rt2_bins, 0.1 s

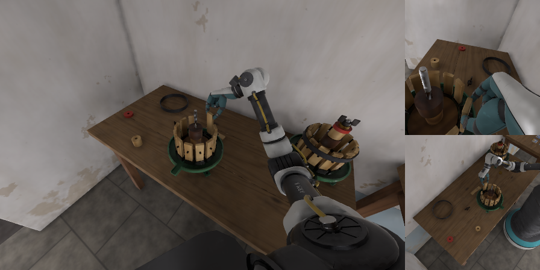R 546 -313 217, -10 41 -91, 96 29 3, 16, tips 16 24 124, 15 68 126, 7 44 66, -11 42 59, -21 41 53. Base. Head -26 43. Camera 96 -41 632, 61 -32 -72, -44 -90 2

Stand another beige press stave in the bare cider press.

0 127 128 126 132 130 128 251 128 128 128 128 128 128 128 128 128 128 128 128 128 128 128 128 128 128 128 128
